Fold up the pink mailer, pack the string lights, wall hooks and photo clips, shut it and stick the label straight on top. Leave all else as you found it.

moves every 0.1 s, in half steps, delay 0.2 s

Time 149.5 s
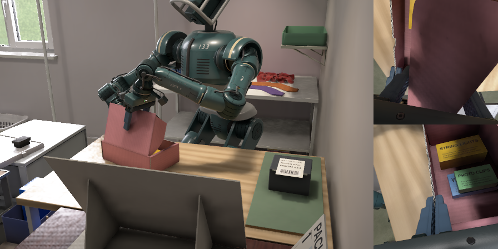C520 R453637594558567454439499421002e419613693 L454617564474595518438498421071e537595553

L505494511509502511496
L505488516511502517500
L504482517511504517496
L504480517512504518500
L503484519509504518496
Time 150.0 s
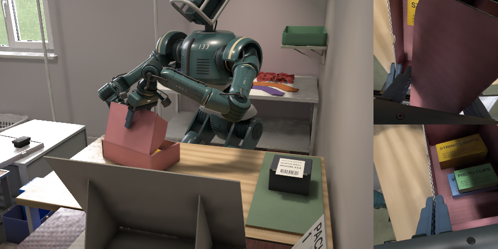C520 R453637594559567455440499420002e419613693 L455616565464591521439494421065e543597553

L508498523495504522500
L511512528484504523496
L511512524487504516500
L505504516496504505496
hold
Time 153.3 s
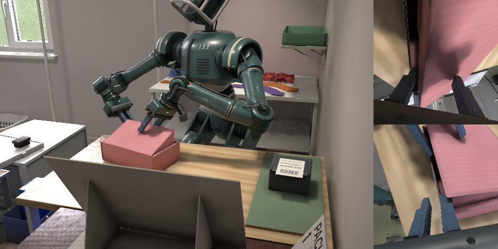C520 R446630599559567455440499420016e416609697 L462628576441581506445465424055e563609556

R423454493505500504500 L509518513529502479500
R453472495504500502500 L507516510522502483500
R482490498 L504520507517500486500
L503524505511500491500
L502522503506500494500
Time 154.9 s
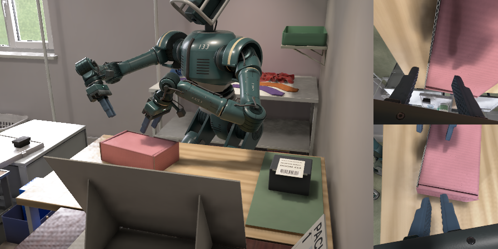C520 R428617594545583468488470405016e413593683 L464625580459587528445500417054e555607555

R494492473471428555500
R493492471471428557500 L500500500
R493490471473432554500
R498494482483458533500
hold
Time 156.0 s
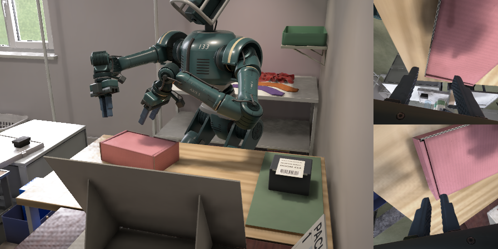C520 R426615585512592462581469450016e414586677 L463618580458587527447500415054e552604554

B509480527
B512474536
B515470542
B515468543
B514470540
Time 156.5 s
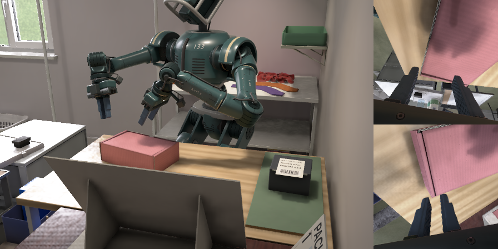C520 R425615580515592463585469457016e406586672 L462618578455587523454500411054e553604558

B512475535
B509481527
B505488517
hold
hold
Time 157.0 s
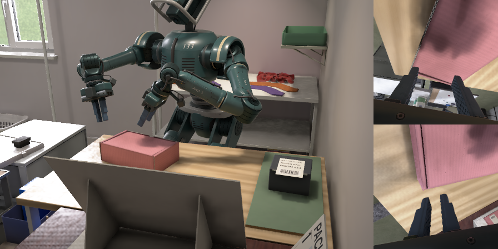C520 R424615572520592466589469468016e393586660 L461618575453587517466500406054e554604568

hold
hold
hold
hold
L534498475483524482482
L569496448469550463500
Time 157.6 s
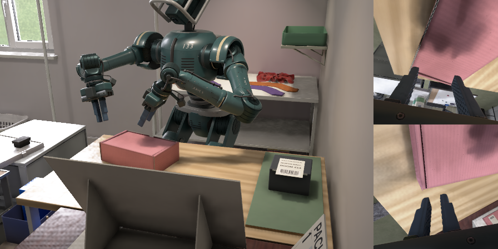C520 R424615572520592466589469468016e392586659 L461618575453587517466500406054e554604569

L584492435461562456500e504424473
L584492435460564454500e514406474
L585488432460562454500e525394479
L584488431461560456500e526396488
L584486428460562454500e528410496
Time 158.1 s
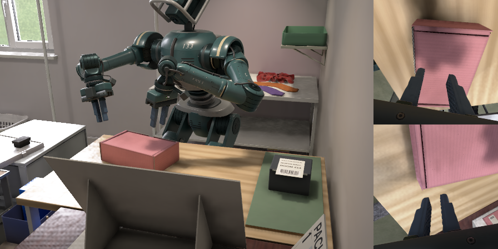C520 R424615572520592466589469468016e392586659 L477617563484599505431493428036e555589564

L581486427460562454500e528432503
L582484425461562451500e533446507
L585486422464562449500e538456511
L590490422473554444500e538476511
L591492424479542442500e533490510
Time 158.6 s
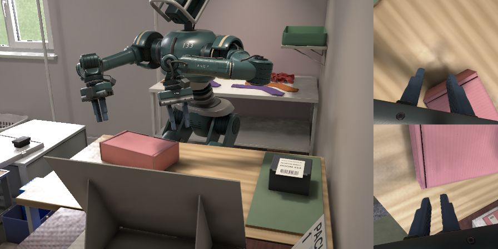C520 R424614572520592466589469468016e392585659 L498613544518593469404511476036e563568563

L590498426487528439500e520498506
L591506428493514438500e504498502
L599512425498502432500
L604514422501494425500
L604514422503490424500
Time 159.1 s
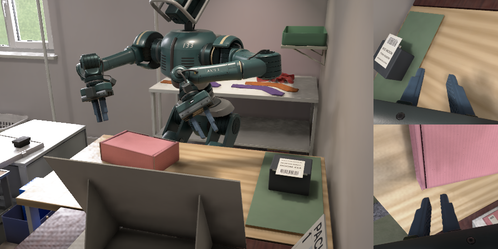C520 R424615572520592466589469468016e392586659 L522612524547569445418557503036e570565565

L603514423503490424500
L601514424503490424500
L589516432503490431500
L567532449502492448500
L541550468501494468500
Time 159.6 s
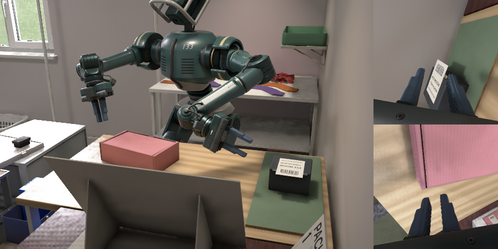C520 R424615572520592466589469468016e392586659 L552615501586518452480598500036e559571562

L523566485500496486500
L511568495
L503546501
L498520501
L498504501
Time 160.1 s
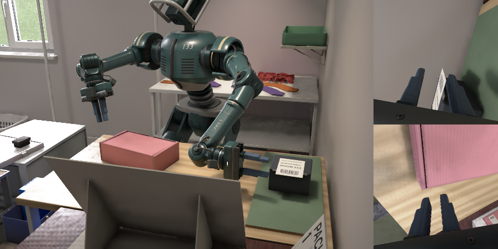C520 R424615572520592466589469468016e392586659 L561627495590500456501600500036e552582562

hold
L504502499500496500500
L527504497500486500500
L550508496500474500500
L563510497500470500500
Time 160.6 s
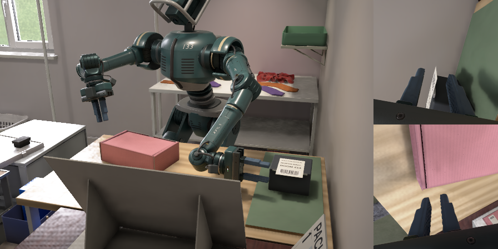C520 R424615572520592466589469468016e392586659 L561629495591500458500600500036e551584562

L558510498500470500500
L537506497500480500500
hold
L500500500
hold
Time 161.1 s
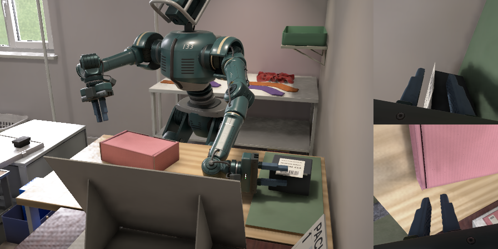C520 R424615572520592466589469468016e392586659 L574631494598500479500600500036e546592564

L500500500500500500464
hold
L500500500
hold
hold
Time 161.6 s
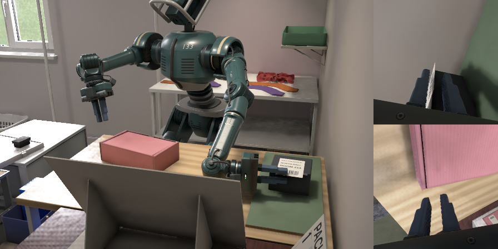C520 R424615572520592466589469468016e392586659 L574631494598500479500600500016e546592564

hold
hold
hold
R500500500500500500518 L501490502484502508500
L503474505469504515500
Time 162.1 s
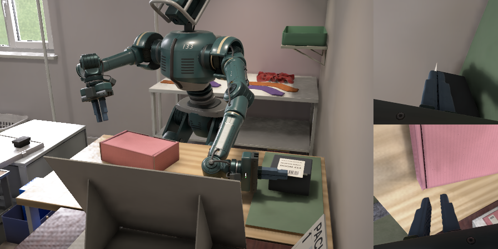C520 R424615572520592466589469468016e392586659 L574630494598499479501600500000e546592564

L507458510473510518500
L509450513488516518500
L507446514502526521500
Re502500499 L505442516510532522500e610424526
L500442522511538528500e616434541
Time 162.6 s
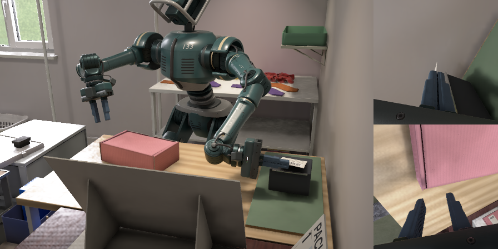C520 R424615572520592466589469468034e392586659 L575622496595509471487598486000e560580563

L487446528510540534500
L458462537506530542500
L429476544501518549500
R499500498 L408488549500510555500
L400492551500506558500
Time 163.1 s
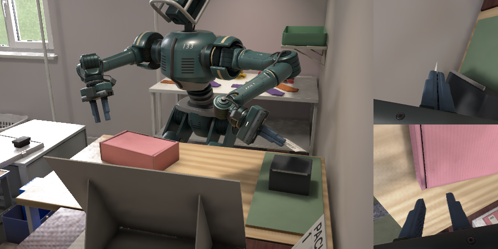C520 R424615572520592466589469468034e392586659 L570609504574539445454589501000e588566573

L396492554501504559500
L398490553501502557500e501486502
L408492549502494554500
L412494548505486552500
L416496548509474549500
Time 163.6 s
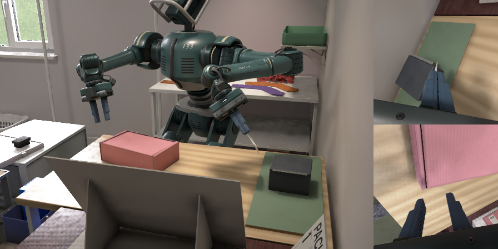C520 R424615572520592466589469468034e392586659 L545606518543569442417555504000e591564575

L416494548513464549500
L418494549517452548500
L420494550522442548500
L431496545523442542500e463484484
L441496538523446535500e467490486
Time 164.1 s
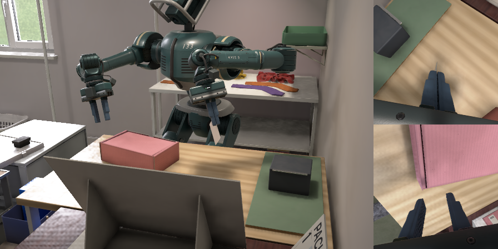C520 R424615572520592466589469468034e392586659 L523605531523589461404514478000e584561571

L450496533522448526500e471492488
L452498529523450521500
L455498530524450518500
L458498530526448514500
L458500530530446509500
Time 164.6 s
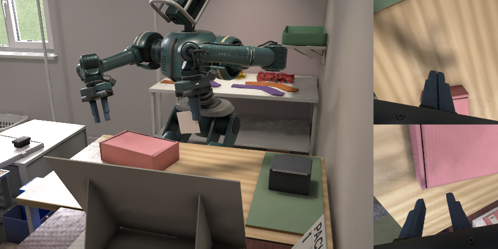C520 R424615572520592466589469468034e392586659 L507603541509599491427500432000e573559567

L457500529534444504500
L456500531537442502500
L456498531540440500500
L456498531546436496500e466506491
L454500532548434493500
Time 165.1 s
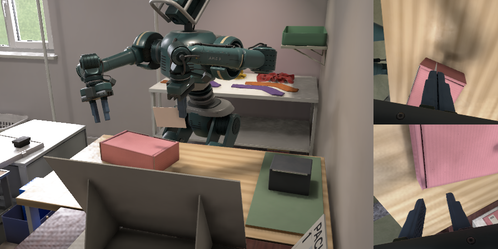C520 R424615572520592466589469468034e392586659 L497603548502598521464520409000e565560564

L453500531551434490500
L450498533557430489500
L450496530562430485500
L452496529564432484500e496526498
L453496524559436485500e507524500
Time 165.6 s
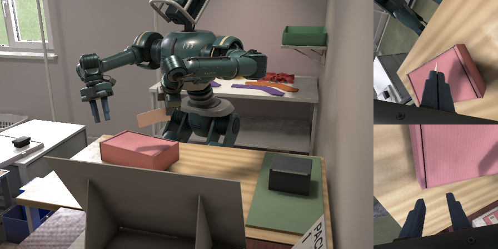C520 R424615572520592466589469468034e392586659 L484603557484578561522563425000e557564562

L457496519557440484500e517538501
L459496517555444485500e525560505
L459494515556444487500e533574510
L459494515553446487500e537576516
L460498512553444487500e540574521
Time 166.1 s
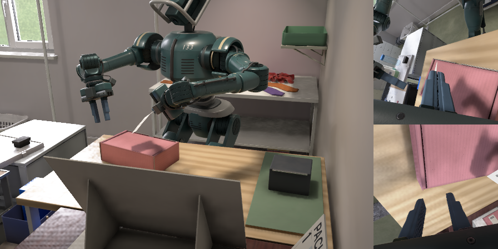C520 R424615572520592466589469468034e392587659 L472602562453544576558581489000e559574562

L459500510555442485500e544574526
L459500507556442487500e544568531
L464504507546448494500e541560533
R500498500501504502500 L472512509529458500500e534554533
R502500496507524514500 L487526509500474512500e525550531
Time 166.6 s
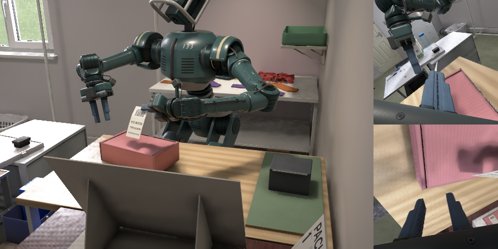C520 R424615572520592466589469468034e392586659 L462601565421517559555561556000e570594568

R504500492512542526500 L497536509480486520500
R503500493509532521500 L502526506479496516500
R499500498504514509500
hold
hold
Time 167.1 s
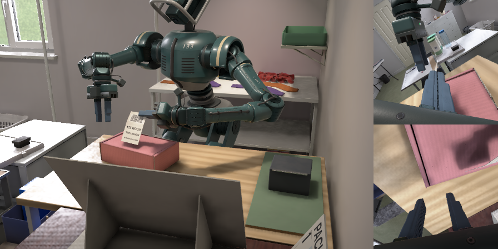C520 R425615571501595469584482448034e395582654 L459607567411510544539568562000e576605575

hold
hold
R535510473510498501500 L498514497
R567518446521498503500 L497530495
R588522433526498507500 L501534497505500497500
R582520439526498507500 L503528505508500495500
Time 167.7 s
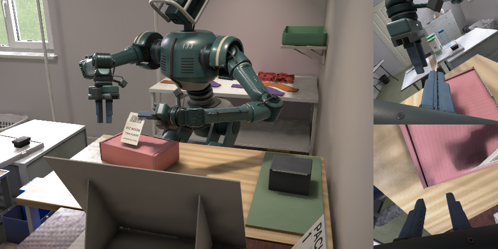C520 R429616567500596474584485447034e398581651 L459609567411510545539568562000e575605575

R569524452519498504500 L505526511508500495500
R557534463517498503500 L507526510508500495500
R536548479 L504516507507500496500
R521558496504500502500
R505556504
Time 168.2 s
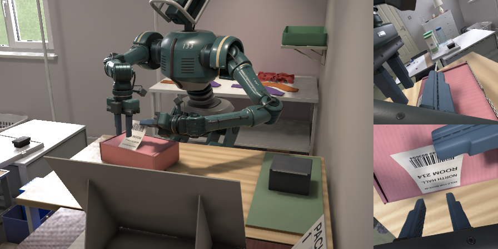C520 R447623554497600494585499447034e429575631 L460617568412511546542562566000e576608577

R503544505
R501522502
hold
R498514501
hold
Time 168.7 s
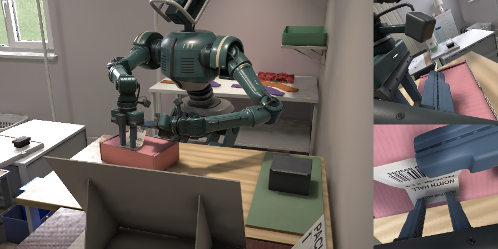C520 R449632554496600494585500447034e432580630 L460617569412511545542561567000e576608577

L501494502501500502512
L501496502
L501498502
L508498512
L518490527498500501500
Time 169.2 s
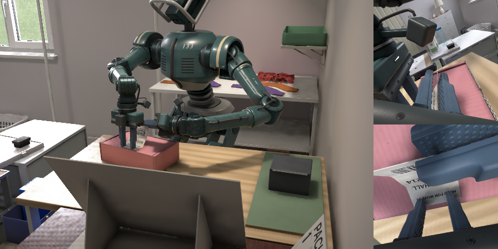C520 R449633555496600494585500447034e432580631 L460617569412511545542561567012e576608577

L527488542493500504500
L532494548487500509500
L528498546481502510500
L525504541473504510500
L522508533459508510500e525486510
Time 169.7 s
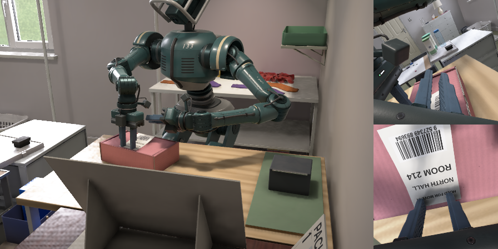C520 R449633555496600494585500447034e432580631 L466615578411510545539567563012e583607580

L519514526446512509500e518480502
L517518518433516508500e512478497
L516522513422520506500
L514524510418522503500
L512524507417522504500
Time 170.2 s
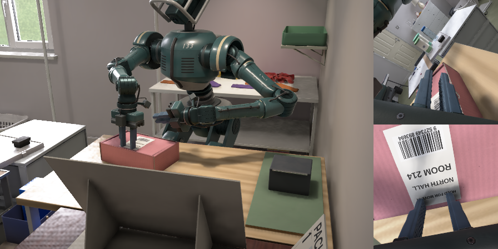C520 R449633555496600494585500447034e432580631 L471618585414524546536591521012e590603582

L512524504417522504500
L513524501416520503500
L512524500418520503500
L511524498418522503500
L509524496417522502500
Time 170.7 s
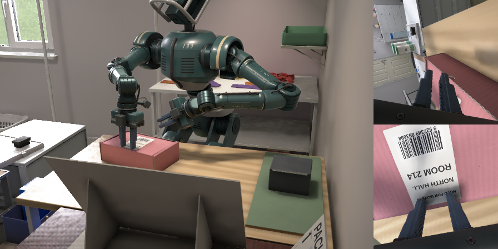C520 R449633555496600494585500447034e432580631 L475624587421552532530578446012e592597581

L508524497418520503500
L506524498430516503500
L505526497447512504500
R501504502 L503532493465508501500
R503504505 L500538493483504499500
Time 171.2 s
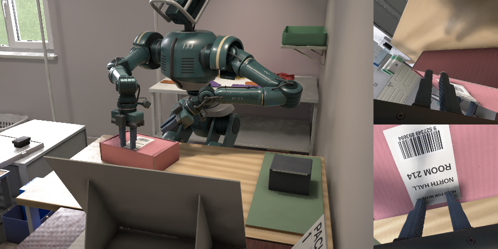C520 R449633555496600494585500447034e432580631 L477631587423563505514525404012e594595582

R509504513498500501500 L494534487494502499500
R516504525495500503500 L489528483
R519504533495500503500 L490516485
R519504533495500503500
R519506533495498503500
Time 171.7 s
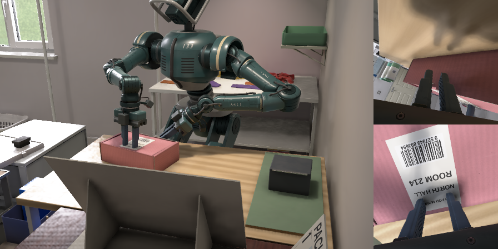C520 R451633557494599490584500446034e428582632 L476639584422563501510513401012e593598583

R521504532493498504500
R522506533495500503500e478518514
R521506532495500503500
R519506533495500503500
R520506535493500504500
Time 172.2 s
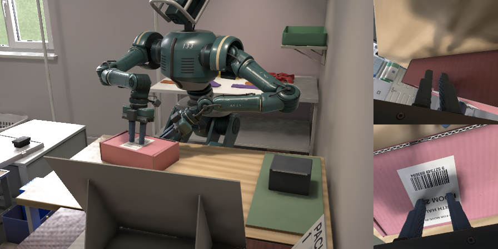C520 R455633565490598484585500447034e420585636 L475639583423563500510514401012e593599583

R520506535495500503500
R521506532495500503500
R514508522
R508512512
hold
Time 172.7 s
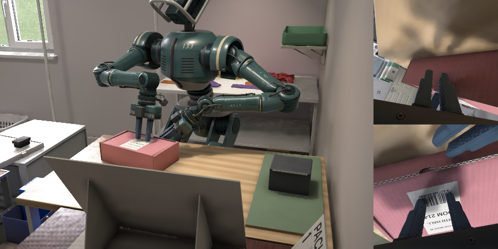C520 R460633573487596477585499447034e416587639 L475639583423563500510514401012e593599583

hold
R505512508503500501500 L516492513500500500538
R507506514 L533478521
R506484513 L548450507
R502456506502500499500 L552428485
